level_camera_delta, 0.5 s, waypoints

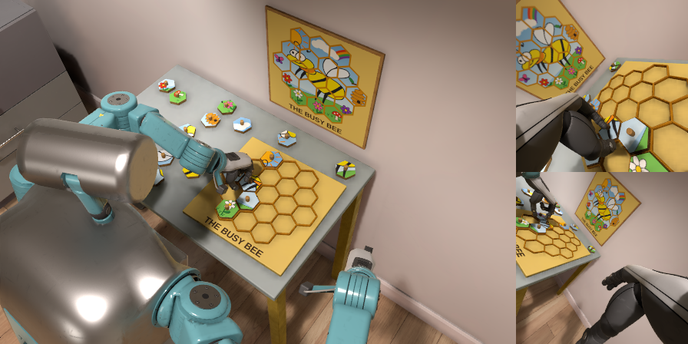R 148 912 383, 0 100 0, 40 0 92, 96, tips 15 -12 123, 21 106 124, 4 106 125. L -103 1030 732, 0 100 0, -73 0 -68, 12, tips 15 -28 124, 16 -67 125, 7 -44 73. Base. Camera 1104, -4 80 60, 100 5 0

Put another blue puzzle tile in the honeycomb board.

R500500500 L397496677500464500501t500500500i499500500m500500501 B500500500
